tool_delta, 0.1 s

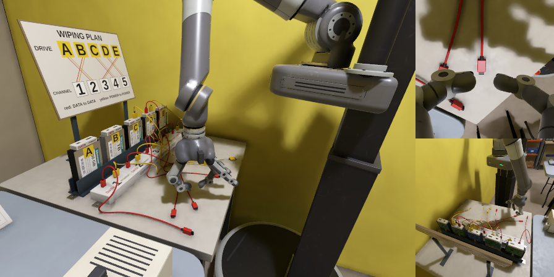R -10 388 525, 6 100 2, 94 -6 34, 21, tips 0 -23 158, 30 125 157, 0 21 160, -30 122 160. Base. Camera 454, 3 39 92, 100 -8 0

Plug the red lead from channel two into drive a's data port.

R500500502500500500501t500500500i500500500m500500499r500503497 B500500500
